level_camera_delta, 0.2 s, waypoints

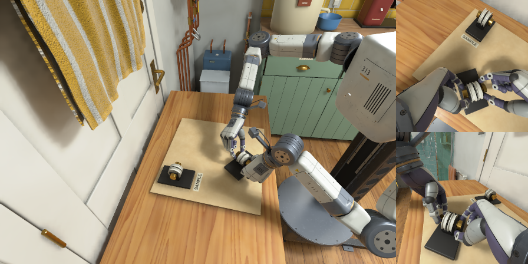R 132 669 536, 21 85 -49, -76 -17 -62, 17, tips 15 25 124, 15 69 125, 7 44 74, -10 40 66, -22 39 59. L 166 670 483, 5 71 70, 64 -56 52, 16, tips 15 -25 124, 15 -68 126, 7 -44 73, -10 -41 64, -22 -40 57. Camera 730, -3 71 70, 100 4 0

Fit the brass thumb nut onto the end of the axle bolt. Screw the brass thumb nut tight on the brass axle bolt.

R501500500481500522498t500502500i500497500m500500499r500500500l500500500 L501502500524500472498t500497500i500503500m500500500r500500501l500501501
